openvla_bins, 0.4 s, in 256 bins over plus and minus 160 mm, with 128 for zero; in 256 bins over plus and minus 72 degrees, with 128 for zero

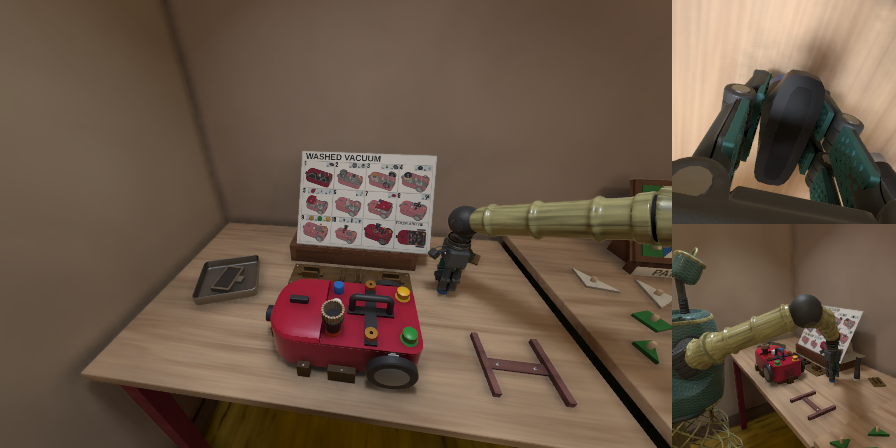R 364 187 789, 1 85 53, 13 -53 84, 34. Base. Camera 625, 0 -85 -52

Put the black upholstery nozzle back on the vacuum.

91 95 95 128 128 128 57 128 128 128
